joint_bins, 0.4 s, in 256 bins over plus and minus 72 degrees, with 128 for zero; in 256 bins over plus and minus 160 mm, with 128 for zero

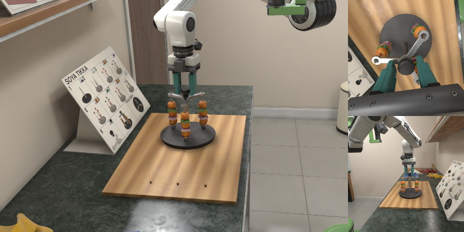R joints 42 111 -111 112 -77 64 166, 723 70 1008, 0 0 -100, -98 21 0, 42. Torso joints 450. Base. Camera 475 1347 1494, 20 -89 -41, -98 -20 -6

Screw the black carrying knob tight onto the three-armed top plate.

129 125 131 128 125 132 83 114 128 128 128 128
